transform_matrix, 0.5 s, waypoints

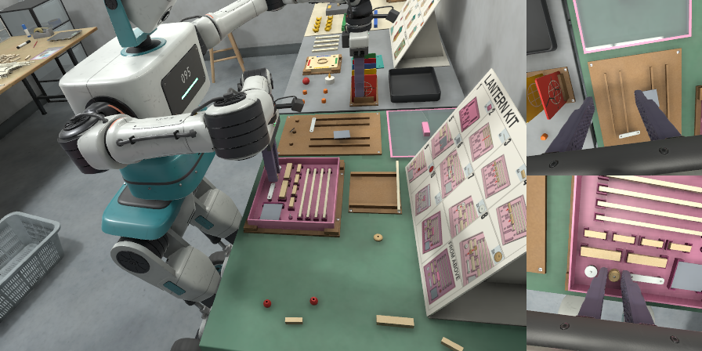R 304 17 30, 0 0 -100, 2 -100 0, 23. L 516 305 123, 0 0 -100, 2 -100 0, 67. Base. Camera 548 -725 647, -27 74 -62, 96 22 -16
right matrix: 1.000 0.017 0.000 0.304 0.017 -1.000 -0.001 0.017 0.000 0.001 -1.000 0.030; gripper: 0.023
left matrix: 1.000 0.016 0.001 0.516 0.016 -1.000 -0.001 0.305 0.001 0.001 -1.000 0.123; gripper: 0.067
base: 0.000 0.000 0.000

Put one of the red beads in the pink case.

right matrix: 1.000 0.017 0.001 0.310 0.017 -1.000 -0.001 0.004 0.001 0.001 -1.000 0.050; gripper: 0.027
left matrix: 1.000 0.016 0.002 0.516 0.016 -1.000 -0.001 0.305 0.001 0.001 -1.000 0.123
